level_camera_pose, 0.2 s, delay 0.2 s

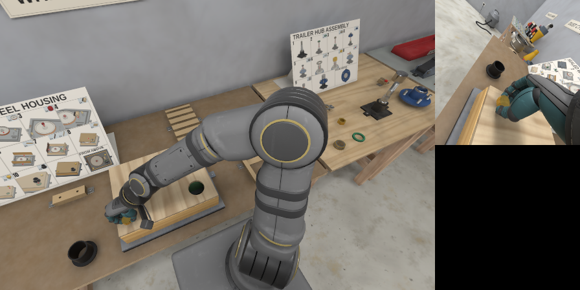R -251 584 209, 0 100 0, -100 0 -7, 16, tips 14 24 104, 18 54 106, 3 51 104. Base. Camera 1484, 0 78 63, 100 0 0
R437646302500600500400500493016t500500500i500500500m500500500 B500500500

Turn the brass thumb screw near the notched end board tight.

R437646302500600500402500482020t500497500i498502500m500501500
